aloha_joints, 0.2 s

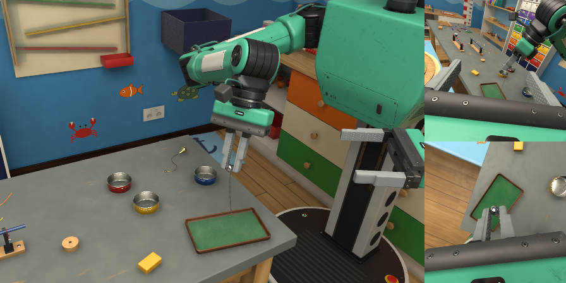R joints 76 10 -63 90 -119 99 43, 637 52 955, 29 15 -94, 45 -90 -1, 15. L joints 11 37 9 135 -108 54 -6, 530 239 1046, 73 -68 -7, -67 -73 7, 110. Torso joints 539. Camera 1083 518 1386, -55 -66 -51, -79 61 7
[0.192, 0.651, 0.156, 2.356, -1.881, 0.935, -0.098, 1.00, 1.323, 0.178, -1.103, 1.577, -2.082, 1.736, 0.753, 0.14, 0.539]

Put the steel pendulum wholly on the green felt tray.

[0.192, 0.651, 0.155, 2.356, -1.882, 0.935, -0.098, 1.00, 1.321, 0.157, -1.112, 1.586, -2.086, 1.725, 0.750, 0.10, 0.539]
